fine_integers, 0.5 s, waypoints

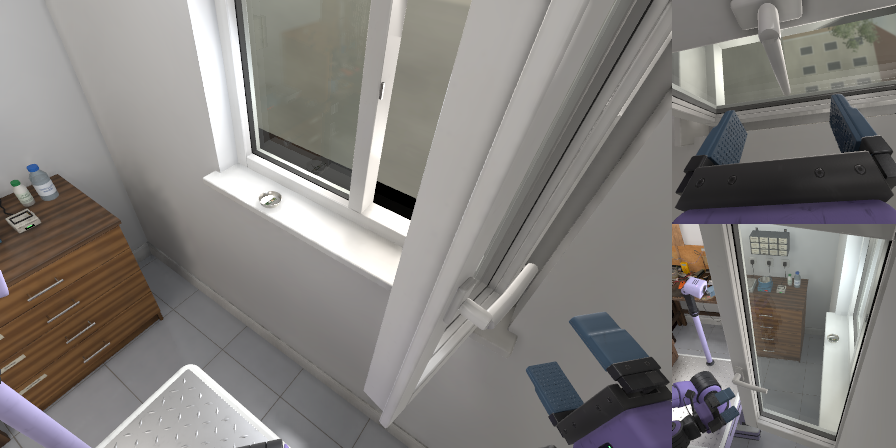R 491 -318 1470, 69 72 -1, 0 1 100, 94. Camera 186 -204 1816, 62 38 -69, 58 -82 6
49132,-31762,146981,7122,17847,17588,9370

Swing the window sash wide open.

49238,-31550,146989,7133,17840,17577,9400
